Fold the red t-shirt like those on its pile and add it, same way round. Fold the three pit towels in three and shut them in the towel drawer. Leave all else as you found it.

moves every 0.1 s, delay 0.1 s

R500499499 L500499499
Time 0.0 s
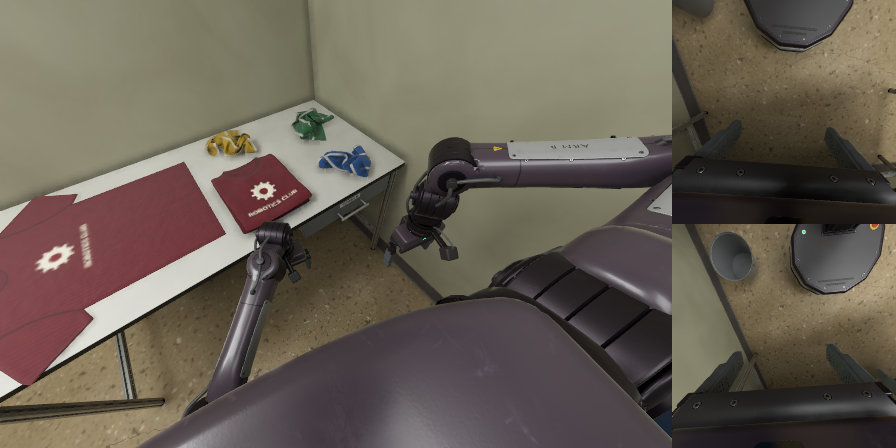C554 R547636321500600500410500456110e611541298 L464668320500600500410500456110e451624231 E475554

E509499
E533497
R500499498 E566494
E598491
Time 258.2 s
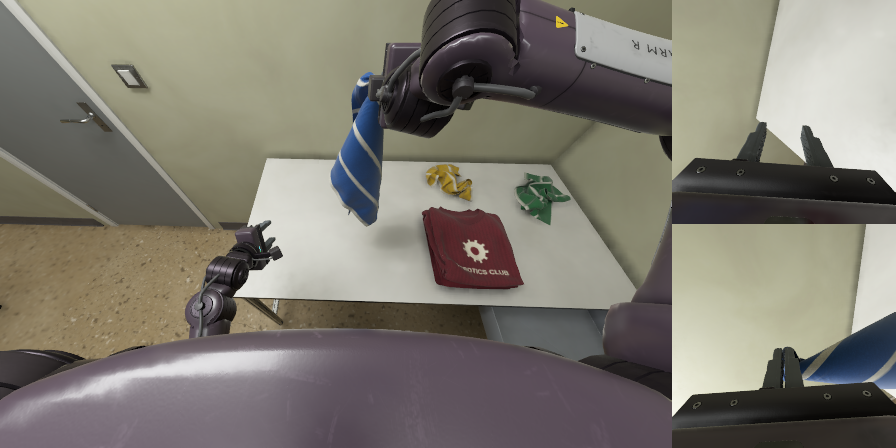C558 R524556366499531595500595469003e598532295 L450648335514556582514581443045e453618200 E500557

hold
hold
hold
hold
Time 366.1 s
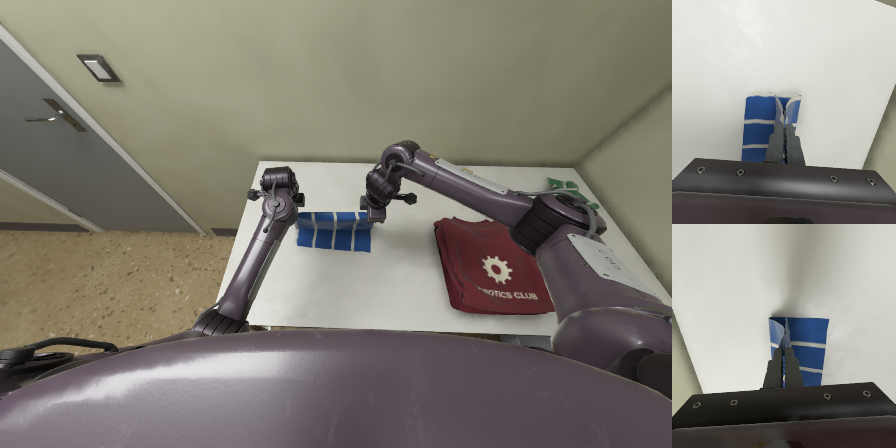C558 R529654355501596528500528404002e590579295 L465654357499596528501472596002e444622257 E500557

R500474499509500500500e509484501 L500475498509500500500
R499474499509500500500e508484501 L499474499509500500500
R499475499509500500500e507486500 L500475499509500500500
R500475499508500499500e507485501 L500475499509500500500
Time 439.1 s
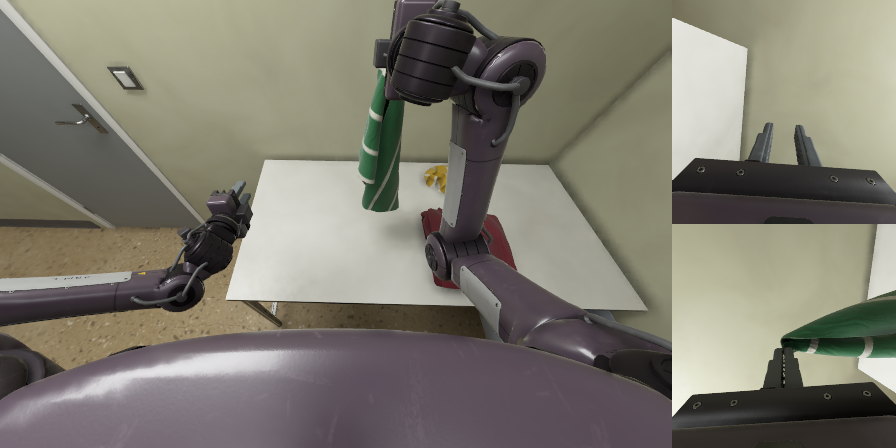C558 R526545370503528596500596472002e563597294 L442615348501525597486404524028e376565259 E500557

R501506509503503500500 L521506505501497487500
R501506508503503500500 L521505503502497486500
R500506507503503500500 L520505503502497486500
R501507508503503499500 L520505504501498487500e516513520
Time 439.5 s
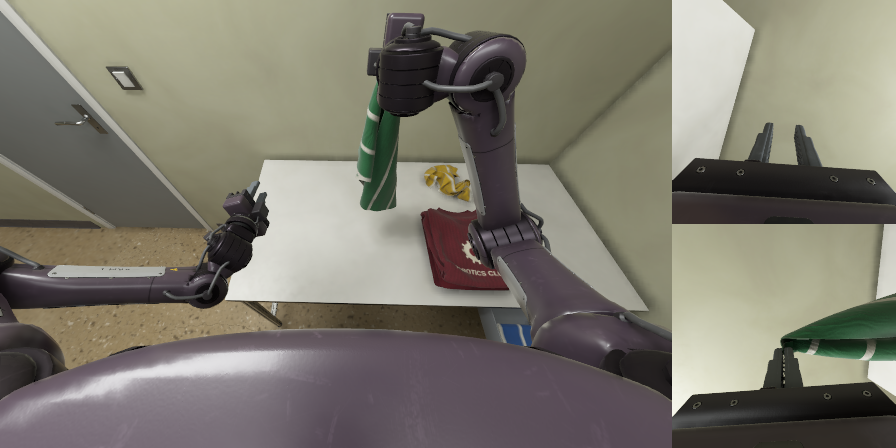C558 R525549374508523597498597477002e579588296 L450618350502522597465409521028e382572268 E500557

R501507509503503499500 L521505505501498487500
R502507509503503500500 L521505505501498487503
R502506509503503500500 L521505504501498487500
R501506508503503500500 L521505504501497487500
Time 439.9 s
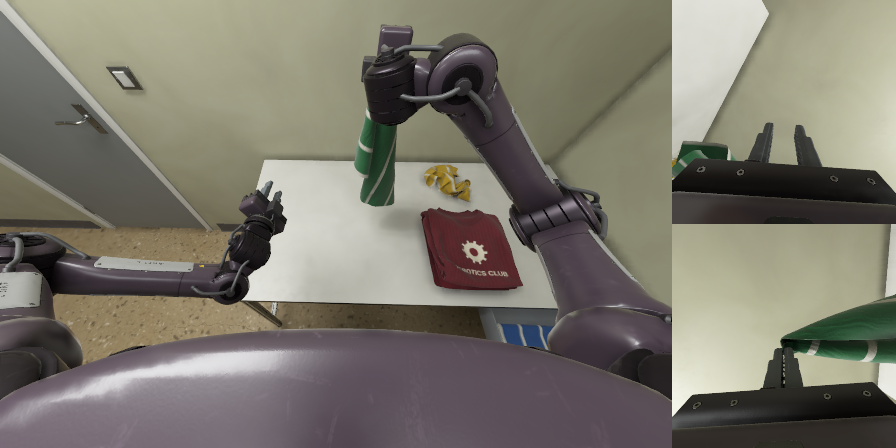C558 R526552379513519597498598481002e588578297 L458620353503520598449416519028e387577274 E500557

R501506508503503500500 L521505504501497487500e517522506
R501506508503503499500 L521505504502498487500
R501506507503504499500 L520505504502498487500e517520503
R501506507503505499500 L521504504501498487500e517521501
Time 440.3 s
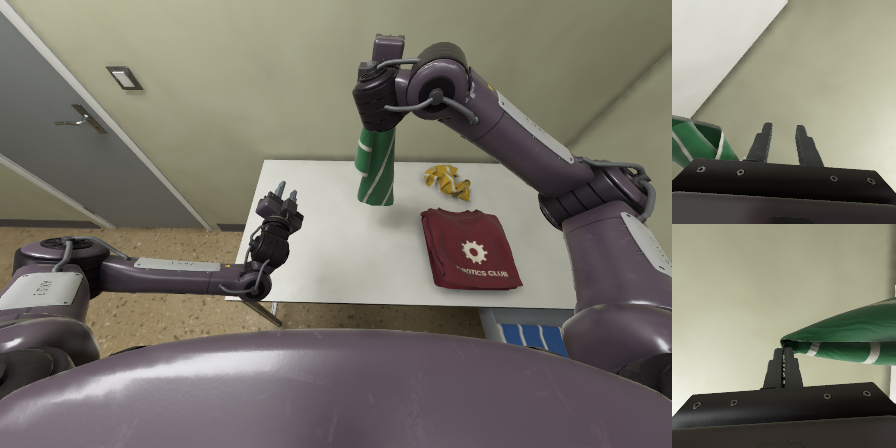C558 R526555383519515597497599486002e593566299 L467623355503518598433428515031e394586277 E500557

R502505507503507499500 L523504504501498487500e518519502
R501504506503507499500 L524504504501499487500e520518502
R501504506503507499500 L525504504501499487500
R502503506503508499500 L525504504501499487500
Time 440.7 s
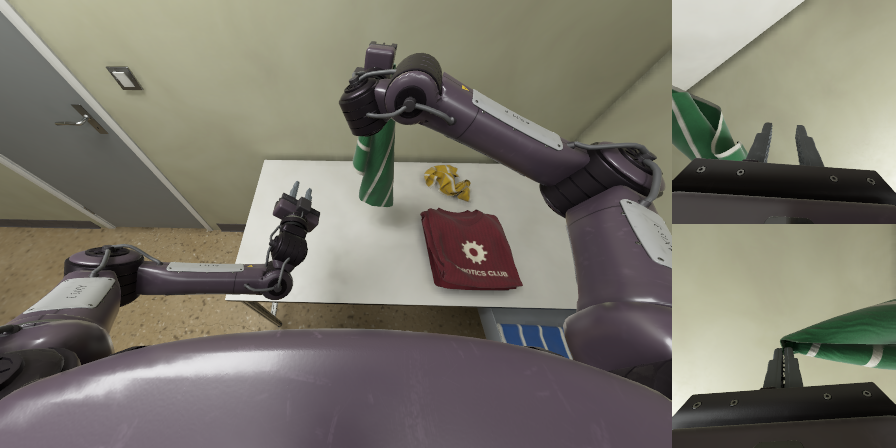C558 R527558387529510595498599490002e591560301 L477625358504515599419443512031e402595278 E500557

R502504505503508499500 L524503505501498486500
R501504505503508499500 L524503504501498486500
R501504506502508498500 L524503504501499487500
R501504505503508498500 L524504504500499487500
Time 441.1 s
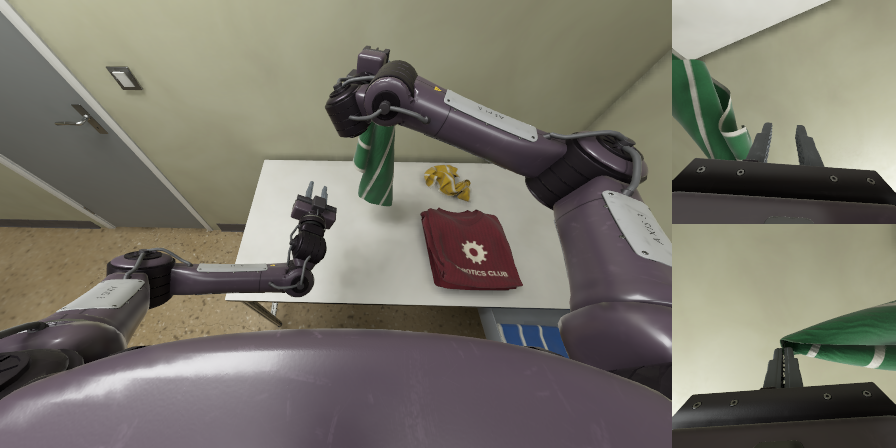C558 R527561391542505591499600495002e583558304 L489628361504513599407463509031e415603279 E500557

R501504505503508499500 L524503505501499487500e524508504
R501504505503507499500 L525504504501499487503e525508504
R502505506503507499500 L524503504501499487500e525508502
R502505505503508498500 L524504504501498487500e525508500
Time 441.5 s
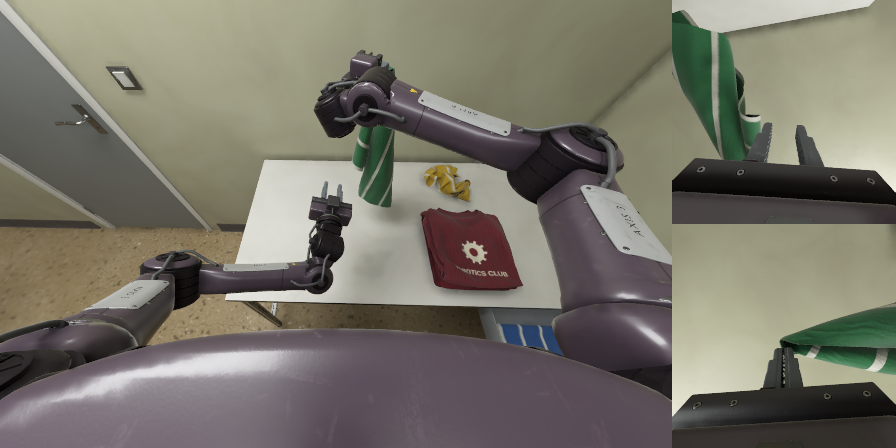C558 R528563394551501586500600499002e578557306 L499629364504511599402480506031e423606280 E500557

R501504505503508498500 L524503504501498486500
R501503504503507499500 L522503503500499487500
R500501502 L513502502500500493500
R500500499500501500500
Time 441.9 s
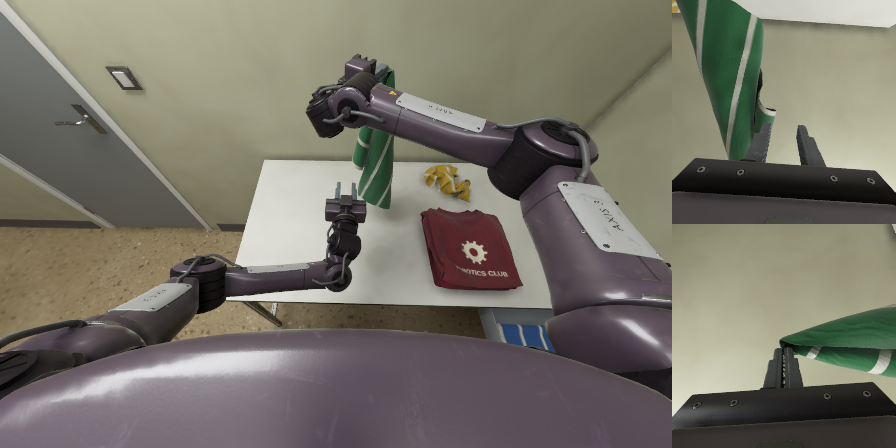C558 R528565396560496580502600503002e571556308 L508631366504509600400499504034e434609279 E500557

L500499498
L499499498500500500500
hold
hold
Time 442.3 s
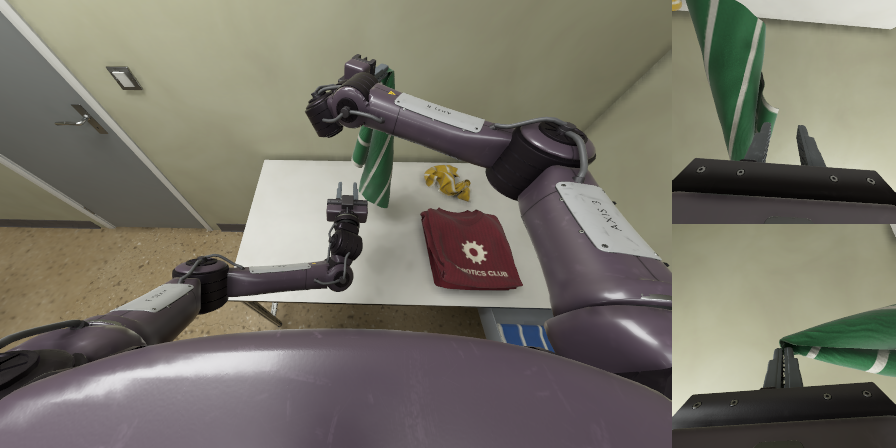C558 R528565396560497580502600503002e570557308 L509631366504509600400500504034e435610279 E500557

L500499499
hold
hold
hold
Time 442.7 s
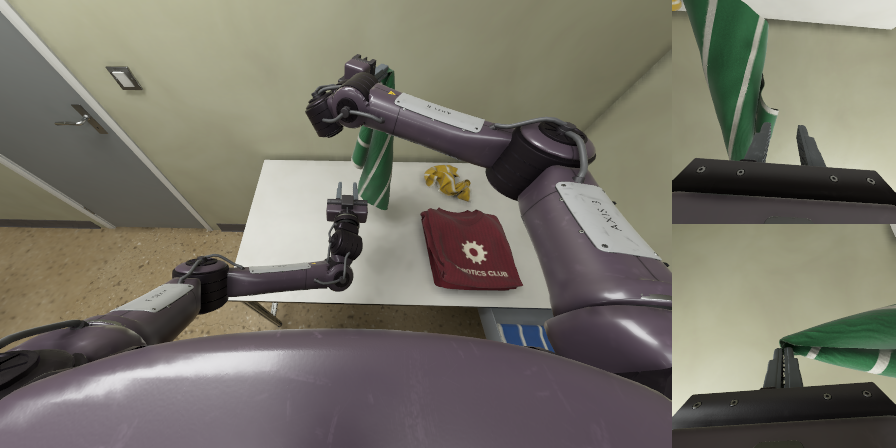C558 R528565396560497580502600503002e570557308 L508631366504509600400500504034e435610279 E500557

hold
R498499498 L499498499
hold
hold
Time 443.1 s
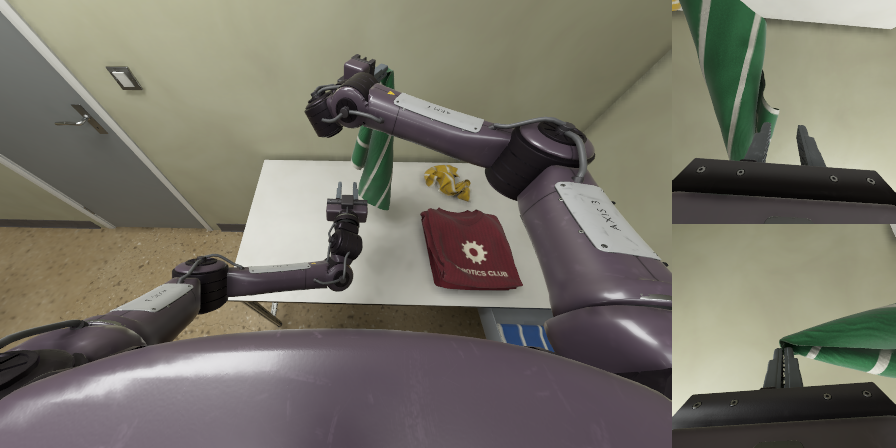C558 R528565396560497580502600503002e570557308 L508631366504509600400500504034e435610279 E500557

hold
hold
hold
hold
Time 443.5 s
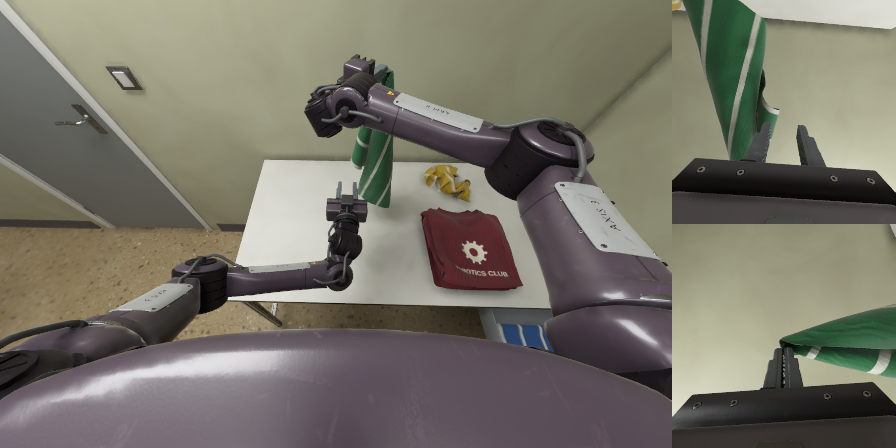C558 R528565396560497580502600503002e570557308 L508631366504509600400500504034e435609279 E500557

hold
hold
hold
hold
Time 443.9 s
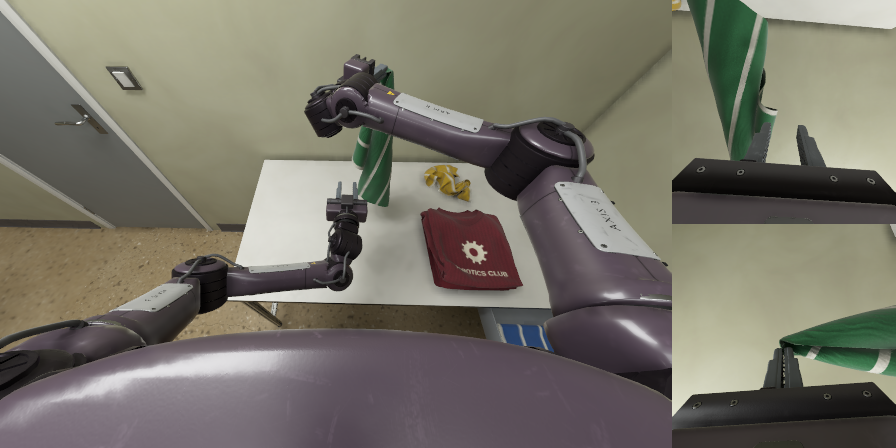C558 R528565396560497580502600503002e570557308 L508631366504509600400500504034e435609279 E500557

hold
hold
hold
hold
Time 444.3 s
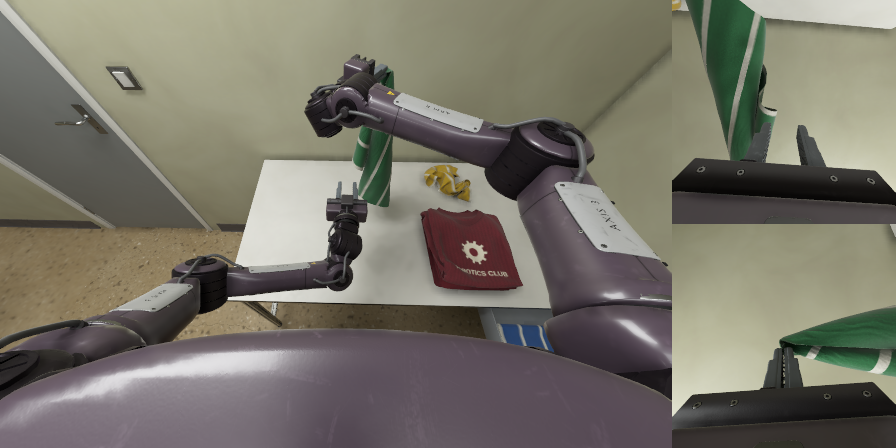C558 R528565396560497580502600503002e570557308 L508631366504509600400500504034e435609279 E500557

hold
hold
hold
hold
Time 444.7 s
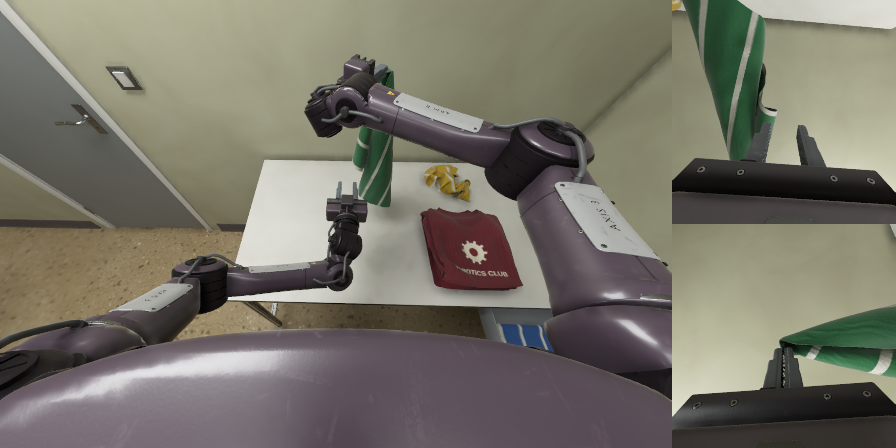C558 R528565396560497580502600503002e570557308 L508631366504509600400500504034e435609279 E500557

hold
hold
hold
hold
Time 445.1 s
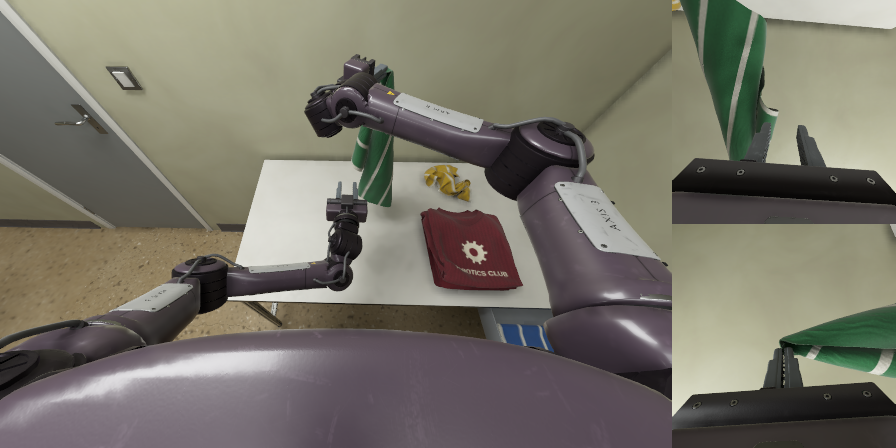C558 R528565396560497580502600503002e570557308 L508631366504509600400500504034e435609279 E500557

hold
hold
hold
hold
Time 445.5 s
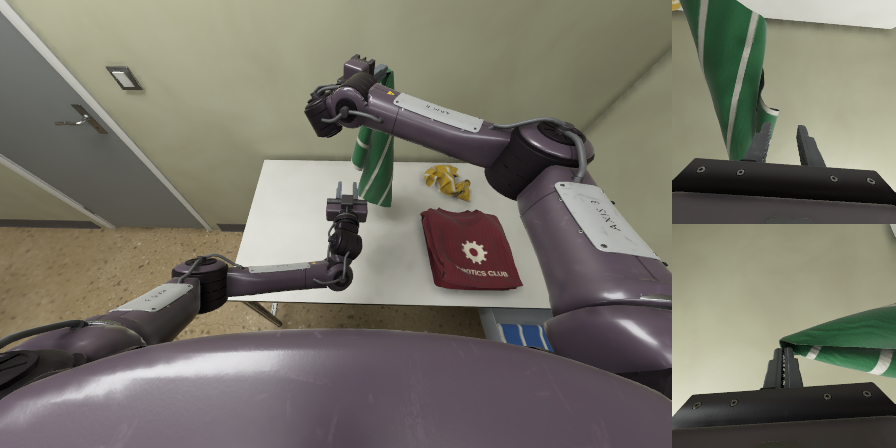C558 R528565396560497580502600503002e570557308 L508631366504509600400500504034e435609279 E500557

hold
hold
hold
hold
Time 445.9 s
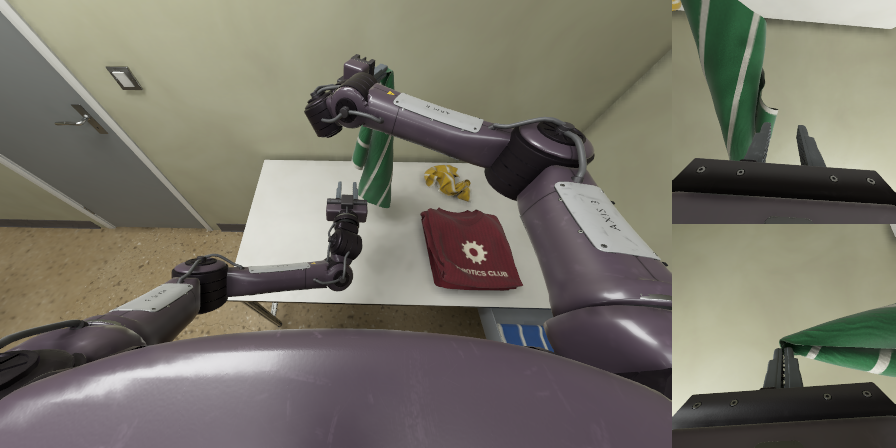C558 R528565396560497580502600503002e570557308 L508631366504509600400500504034e435609279 E500557

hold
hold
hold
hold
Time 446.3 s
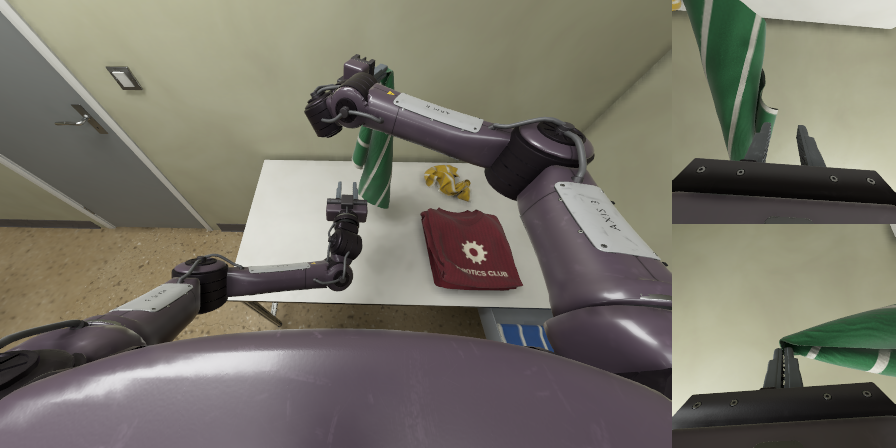C558 R528565396560497580502600503002e570557308 L508631366504509600400500504034e435609279 E500557

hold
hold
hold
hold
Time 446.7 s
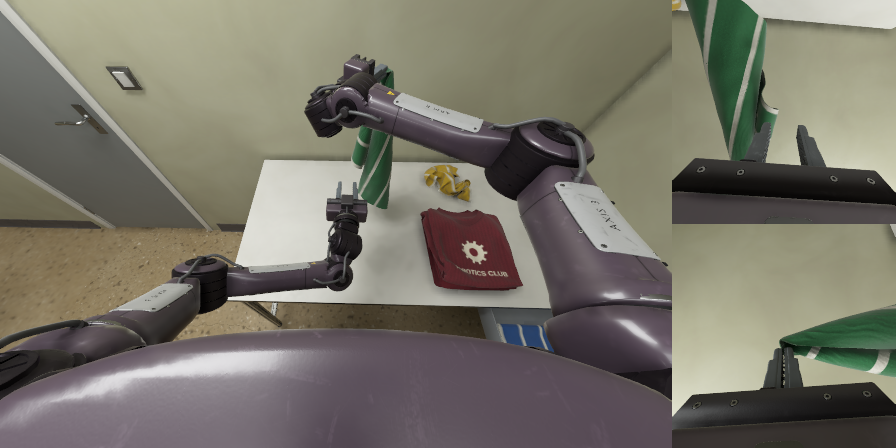C558 R528565396560497580502600503002e570557308 L508631366504509600400500504034e435609279 E500557

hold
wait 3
R500497496499494500500 L494498495500503500500
R499495493497487500500 L488497492500506500500
R499494490496484501500 L486497491500507500500
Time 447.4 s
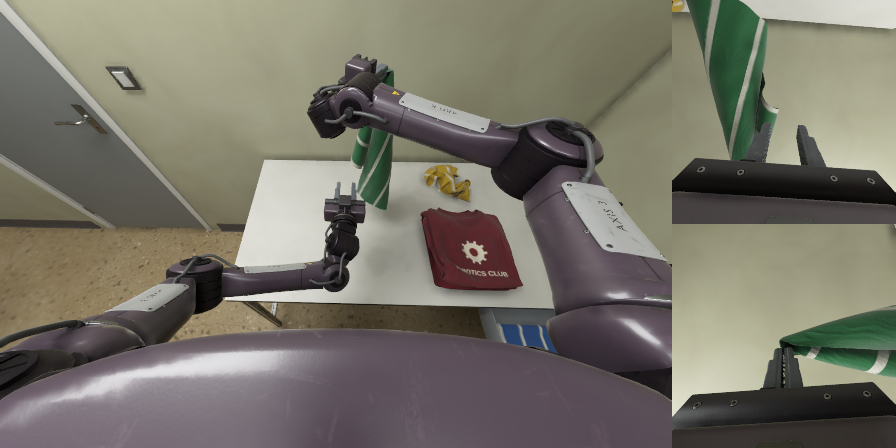C558 R528564395552499585502600500002e576556306 L506631365508509599400500508034e429609279 E500557

R498495489496484501500 L487497491501506500500
R499496490496485501500 L487497491501506500500
R499496491496485500500 L486497492500507500500e472488499
R498495491496484500500 L486497492500507499500e472486499
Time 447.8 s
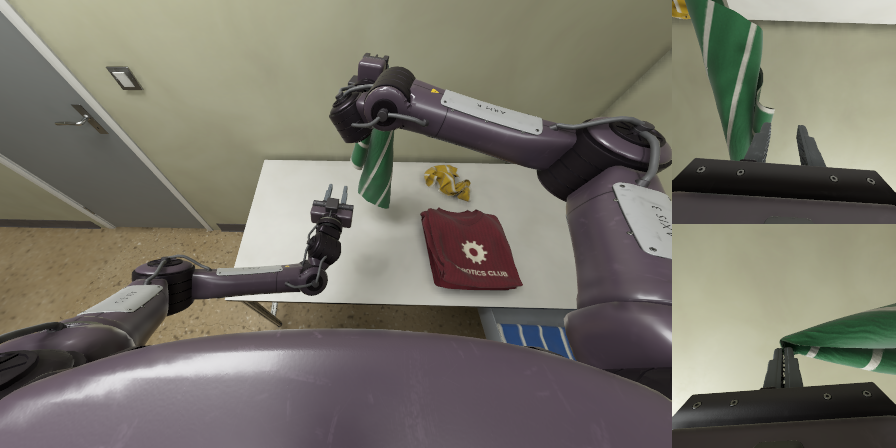C558 R527562392531505595501600495002e589551302 L500630362518509598402500518034e416605278 E500557

R498496490495484501500 L486498492500507499497
R498495490495485501500 L487497491500507500500
R498495489496485501500e522473482 L487496491500506500500
R498495489496484501500 L486497491500506500500
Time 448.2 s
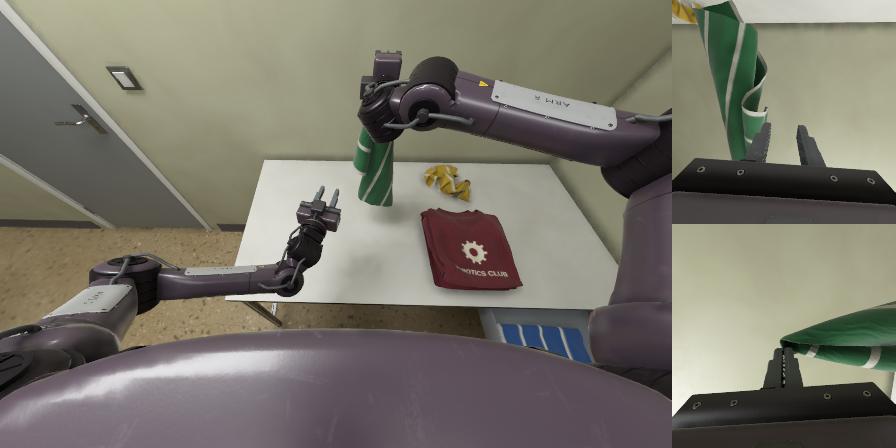C558 R526561388507512599502599488002e600542295 L494629358528509596404500528031e405599275 E500557

R498495489496484501500 L486498491501507500500
R498495488496484500500 L487498491501507500500
R498495488496484500500 L487497492500507500500
R498496489496484500500 L488497493500507500500
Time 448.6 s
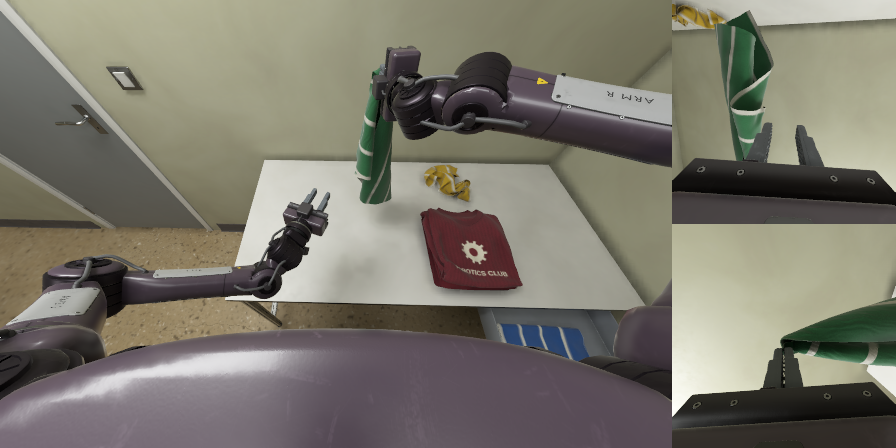C558 R526559383483518597505598483002e611537285 L488628355538509592407500538031e395593272 E500557

R497497490496484500500 L489497494500507500500
R496496490497484499500 L491497495500507500500
R496497491498484498500 L493497496500507500500
R497498491498484498500 L494498496500507500500
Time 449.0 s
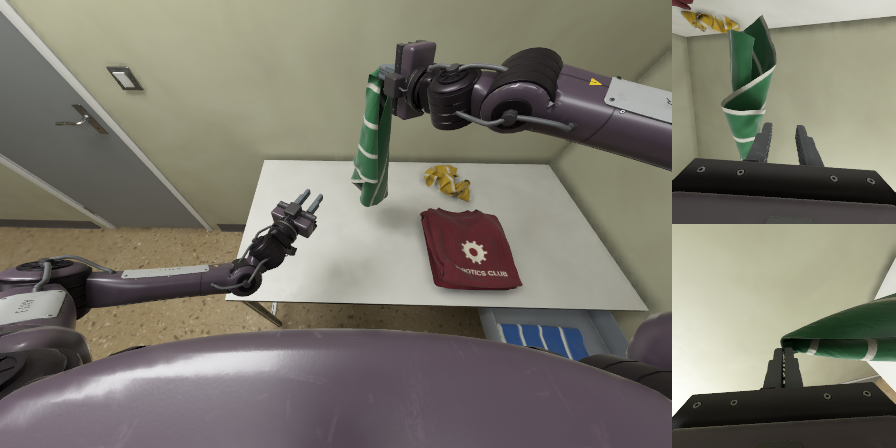C558 R524558380461523589511597480002e617538277 L484627353547509588412500547031e388587268 E500557

R497497491498484498500e507499489 L495498496500507500500
R497497491498484498500 L495497496501507500500
R496497490497484498500 L494496496501508500500
R496498490497484498500 L494497496500508500500
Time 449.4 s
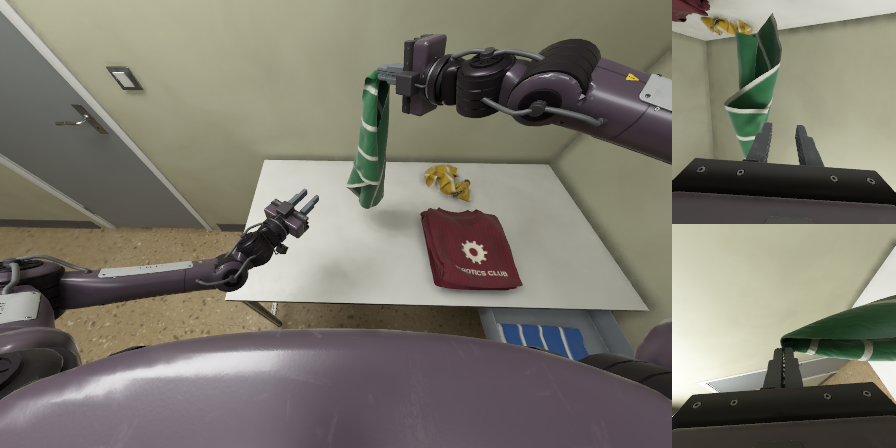C558 R523558377444527578518596480002e620538273 L482626352555508583417500556031e385583267 E500557

R496498490498484498500 L494497496500507500497
R497498490498484498500 L494497496500507500500e494488499
R498498489498484498500 L494498496500507500500
R498498489498484498500 L494497496500507500500
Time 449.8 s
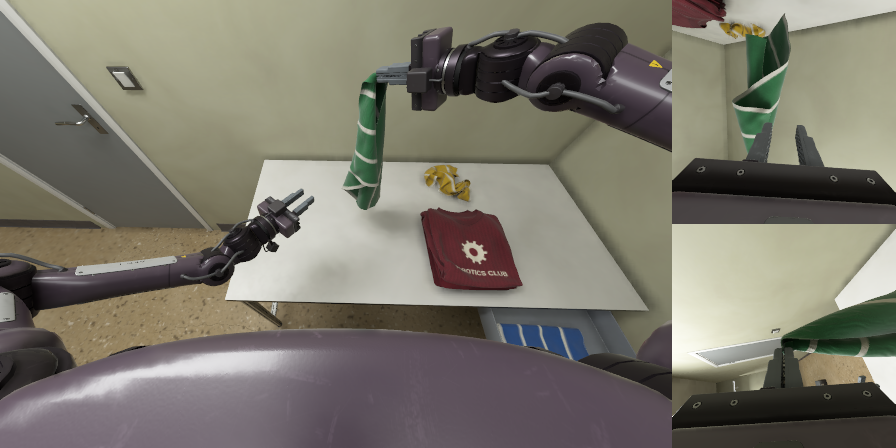C558 R522557372426532559527595482002e621538271 L479625351565508575425500566028e381577264 E500557

R498498489498484498500 L494497496500508500500
R497497489498484498500 L494497496500508500500
R498497490498484498500 L494498495500507500500
R498498491498484498500 L496497496500507500500
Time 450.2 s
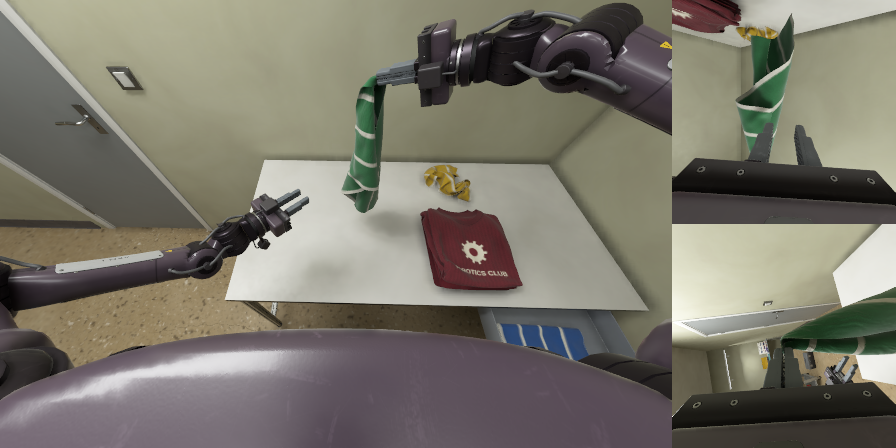C558 R521556368415536538533593487002e620537274 L477624349574508567433500574028e379573262 E500557

R497499491499484498500 L498497497500508500500
R497499493499484498500 L501496497500509500500
R498499494500484498500 L502496497500509500500
R497499494500484499500 L502496497501509500500
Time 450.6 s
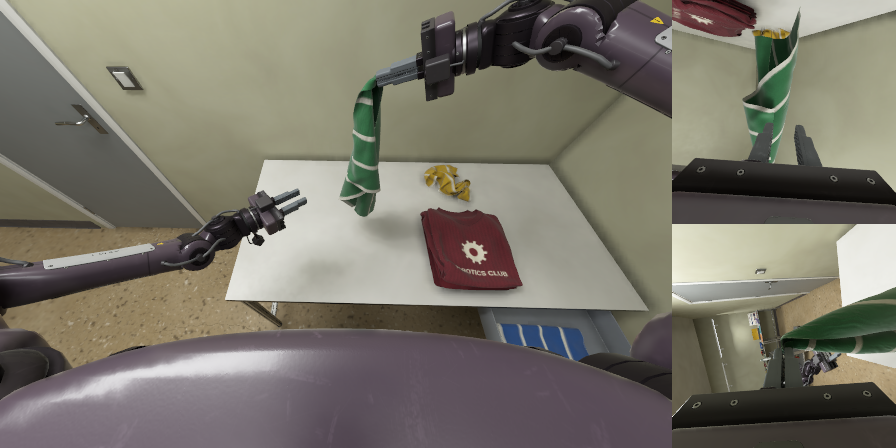C558 R520556365409539515539592494002e615534279 L477623348582508557443501582028e378571262 E500557

R497500495500484499500 L502496497501509500500
R498500495500483498500 L502496497500509500500
R498500494500484498500 L502496496500509500500
R498499494500484499500 L502496496500509500500
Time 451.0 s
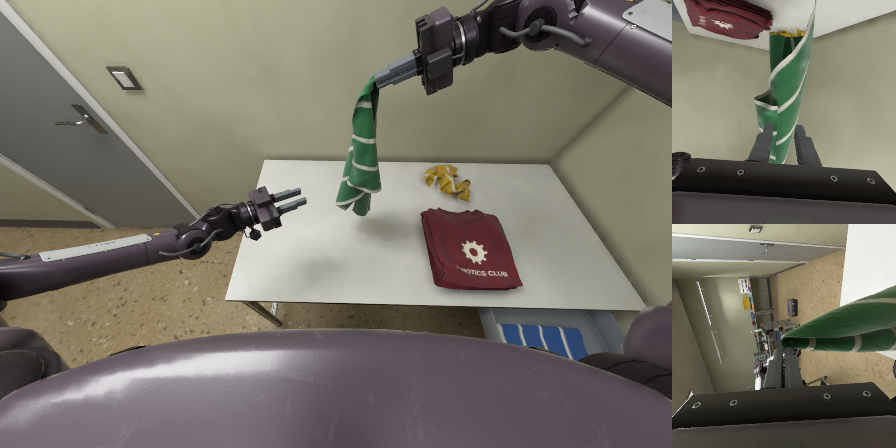C558 R519556364409541492541591504002e607530286 L477621347589508545454500589028e378570263 E500557

R498499494500484499500 L502496496500509500500
R499499494500484499500 L502496497500509500500
R499499494500485499500 L502496497500508500500
R500499496500491499500 L501498497500505501500
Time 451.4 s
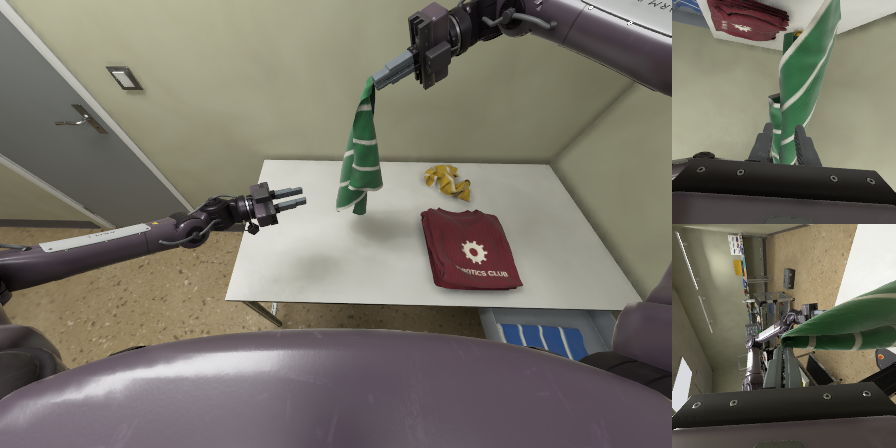C558 R518556362413542473540591513002e599527292 L478620346593508535465500594028e379569265 E500557

hold
hold
hold
hold
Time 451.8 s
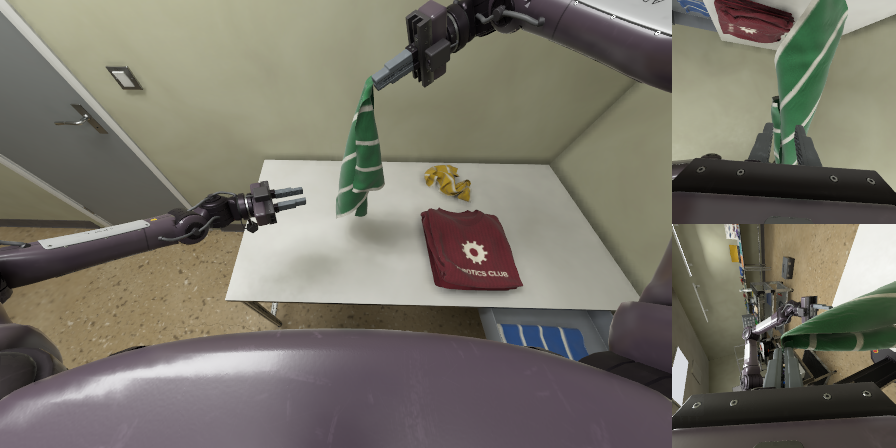C558 R518556361415543469540590515002e595526294 L478620346594509532468500595028e379569266 E500557

hold
L501500500
R500500499 L501500500
R501500499
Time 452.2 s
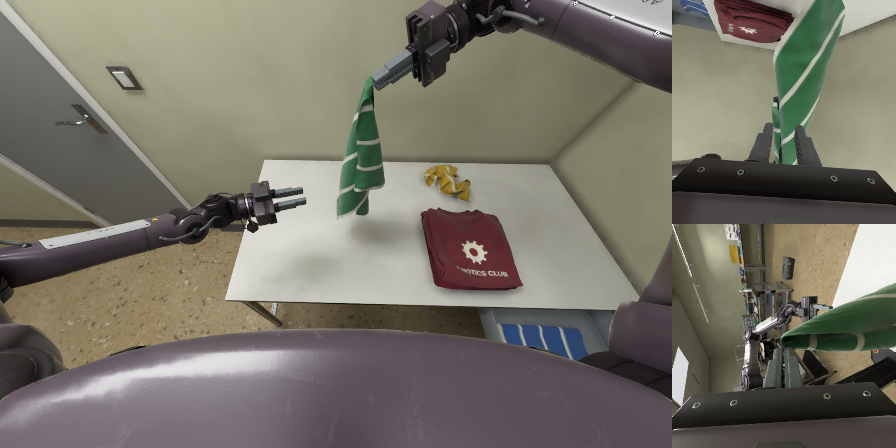C558 R518556362415543469540590514002e595526294 L478620346594509532468500595028e380569266 E500557

hold
hold
hold
hold
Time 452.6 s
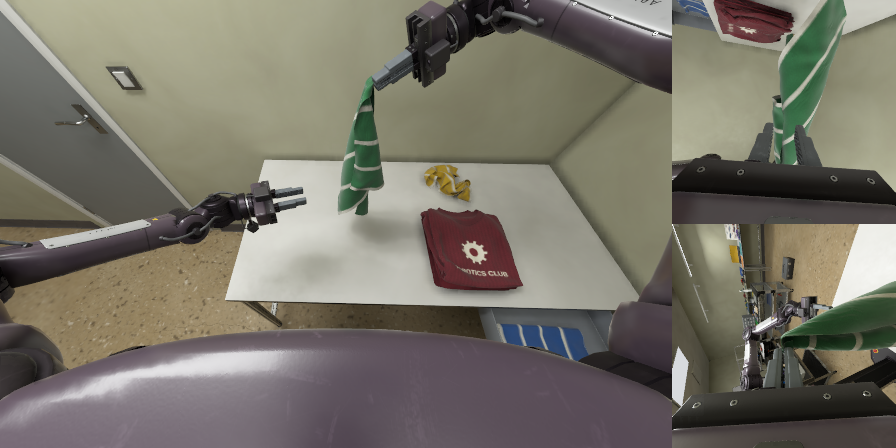C558 R518556362415543469540590515002e595526294 L478620346594509532468500595028e380569266 E500557

hold
hold
hold
hold
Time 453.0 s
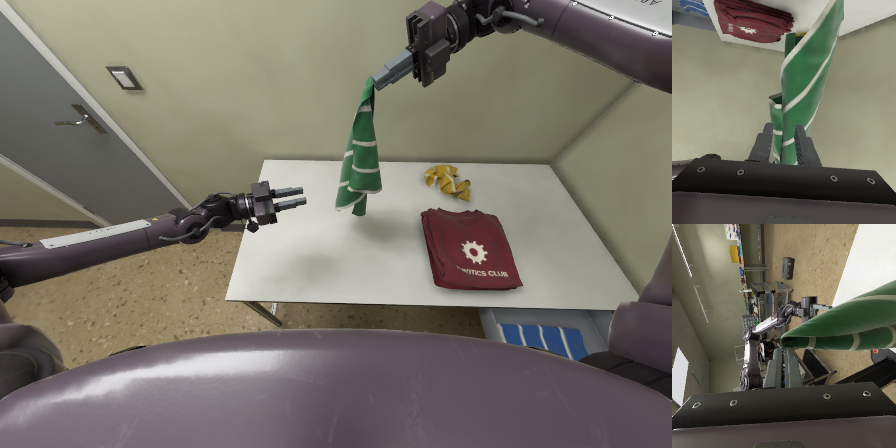C558 R518556362415543469540590514002e595526294 L478620346594509532468500595028e380569266 E500557

hold
hold
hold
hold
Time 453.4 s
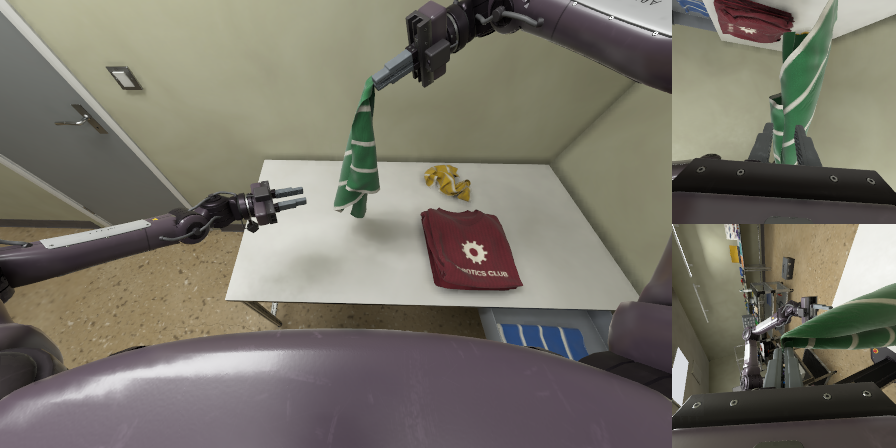C558 R518556362415543469540590515002e595526294 L478620346594509532468500595028e380569266 E500557

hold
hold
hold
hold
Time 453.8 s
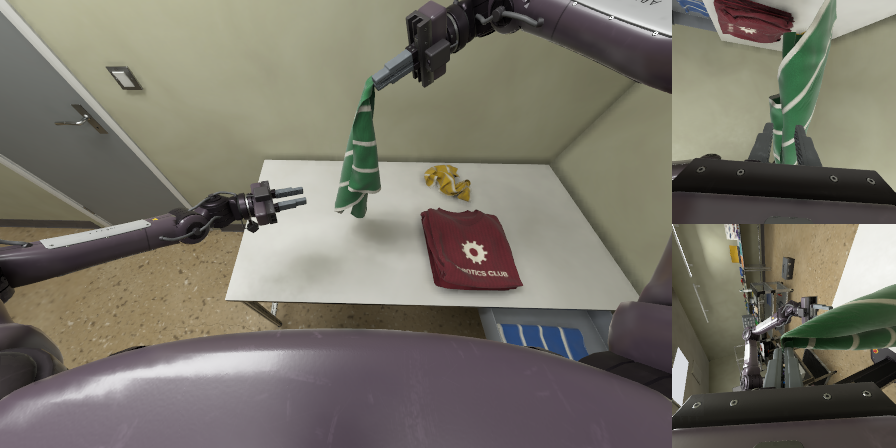C558 R518556362415543469540590515002e595526294 L478620346594509532468500595028e380569266 E500557

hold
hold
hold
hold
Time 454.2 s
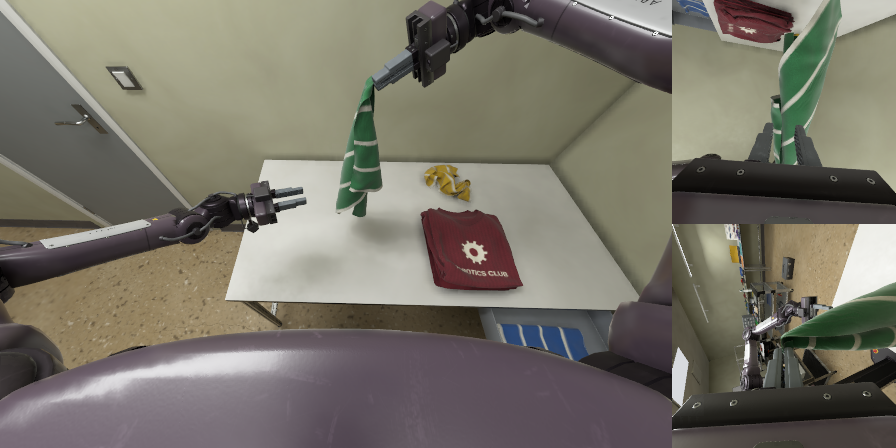C558 R518556362415543469540590515002e595526294 L478620346594509532468500595028e380569266 E500557

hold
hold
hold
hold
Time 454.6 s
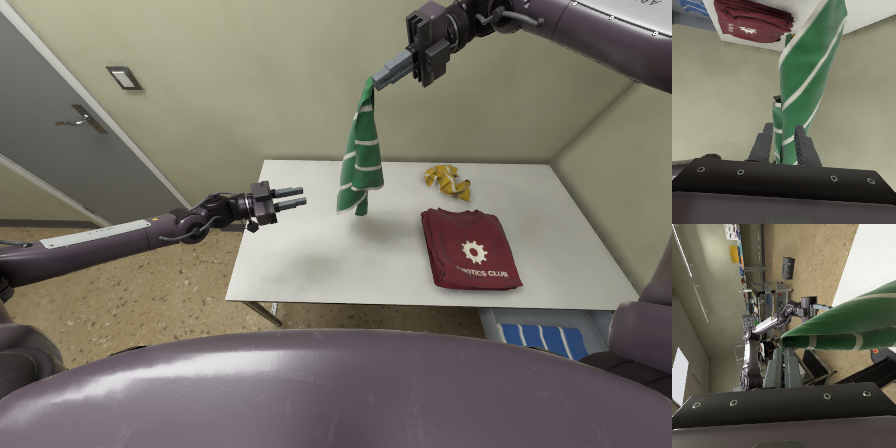C558 R518556362415543469540590515002e595526294 L478620346594509532468500595028e380569266 E500557

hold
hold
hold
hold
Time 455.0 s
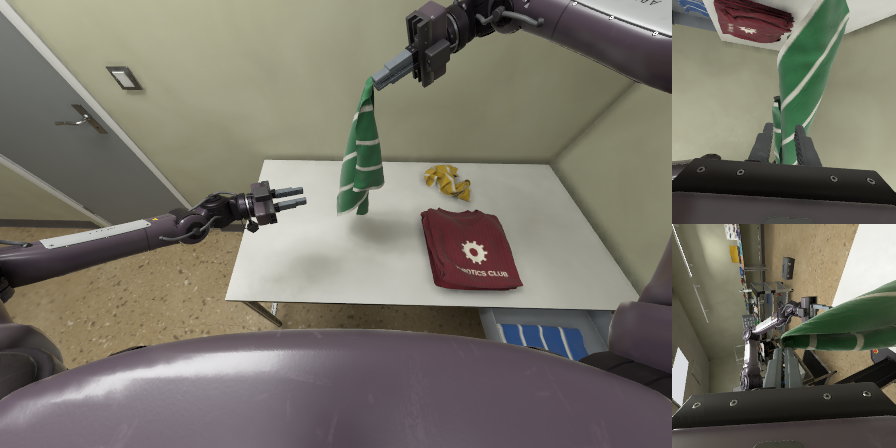C558 R518556362415543469540590515002e595526294 L478620346594509532468500595028e380569266 E500557

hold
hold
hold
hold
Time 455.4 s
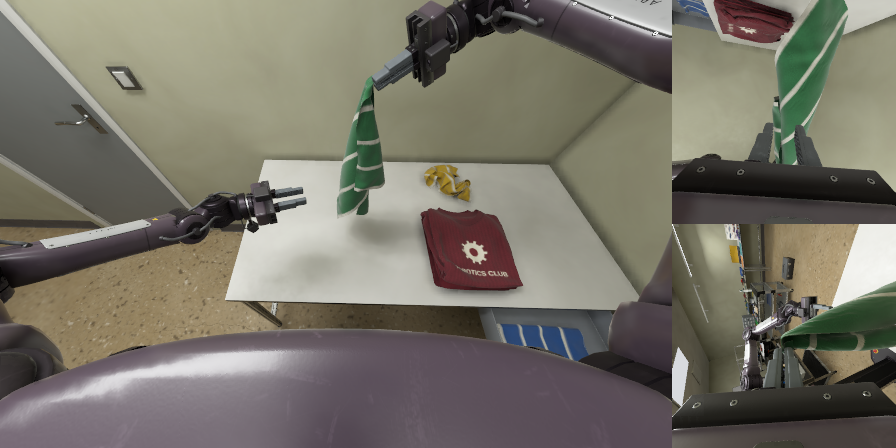C558 R518556362415543469540590515002e595526294 L478620346594509532468500595028e380569266 E500557

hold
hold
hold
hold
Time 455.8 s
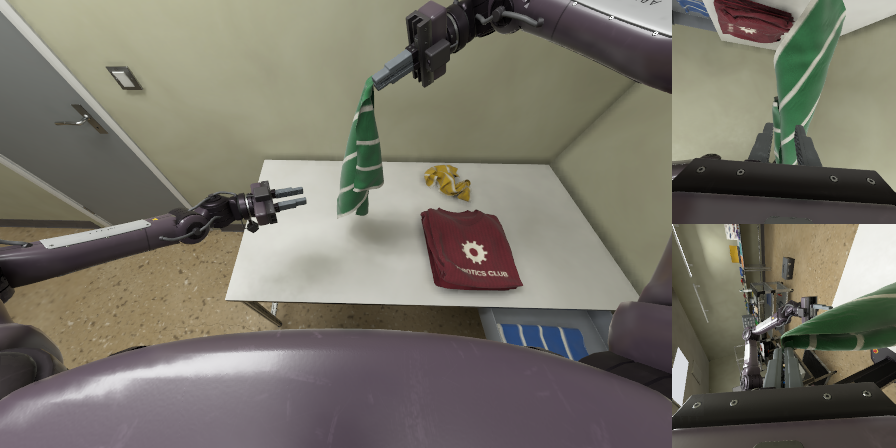C558 R518556362415543469540590515002e595526294 L478620346594509532468500595028e380569266 E500557

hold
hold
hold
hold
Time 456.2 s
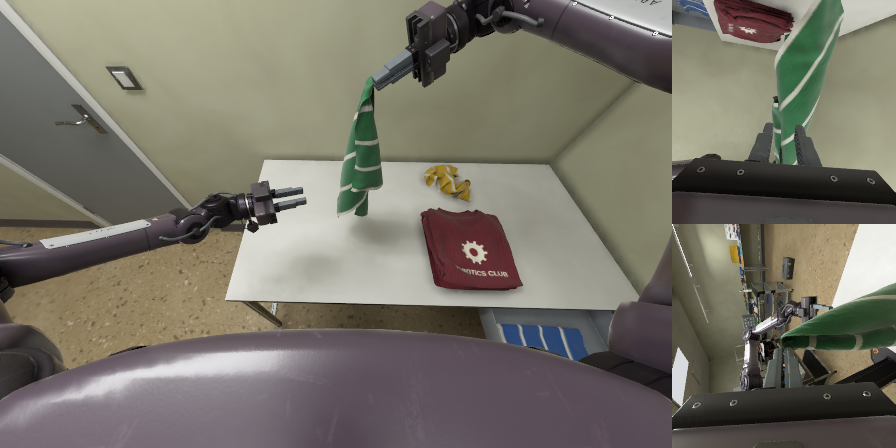C558 R518556362415543469540590515002e595526294 L478620346594509532468500595028e380569266 E500557

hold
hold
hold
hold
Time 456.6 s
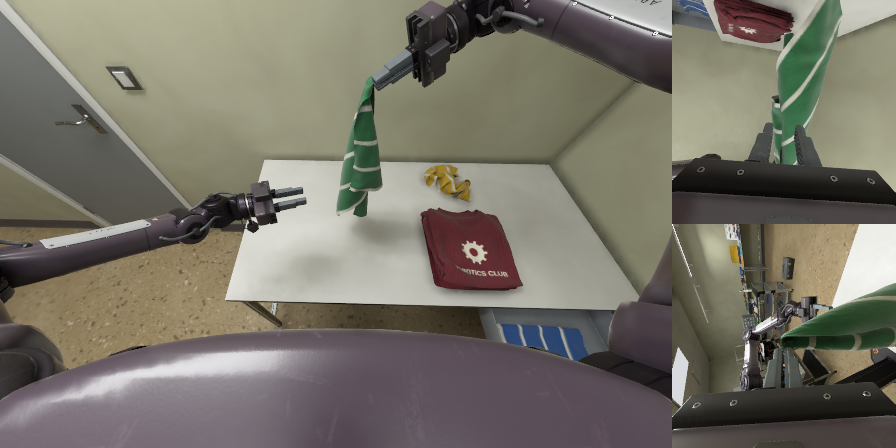C558 R518556362415543469540590515002e595526294 L478620346594509532468500595028e380569266 E500557

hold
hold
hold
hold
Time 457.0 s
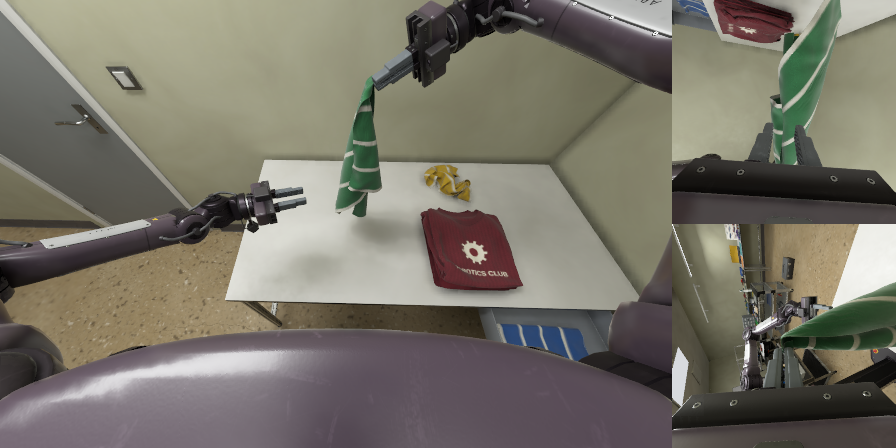C558 R518556362415543469540590515002e595526294 L478620346594509532468500595028e380569266 E500557

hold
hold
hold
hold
